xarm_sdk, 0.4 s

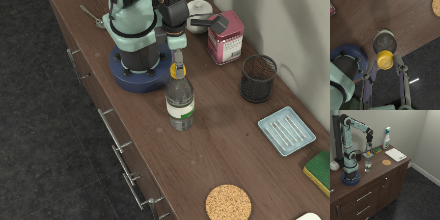R 201 10 1028, 1 0 -100, 95 -32 1, 30. Camera 691 -229 1714, -50 20 -84, 47 88 -7
arm.set_servo_cartesian([201.4, 10.2, 1028.4, 179.7, -0.2, 71.6])
arm.set_gripper_position(280)

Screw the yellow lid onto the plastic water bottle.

arm.set_servo_cartesian([206.5, 9.6, 1031.9, 179.8, -0.1, 70.9])
arm.set_gripper_position(0)
